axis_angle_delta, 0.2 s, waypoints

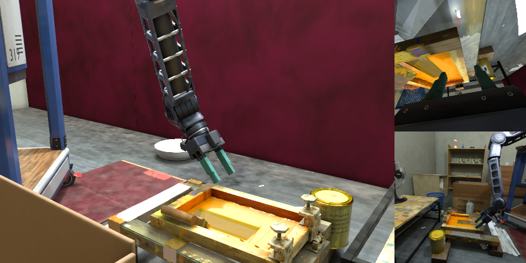R 821 -219 76, 46 -43 -78, 68 73 0, 64. Camera 638 -1156 451, 11 96 -26, 99 -12 0

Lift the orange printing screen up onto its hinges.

position: 0.1 0.1 -3.7
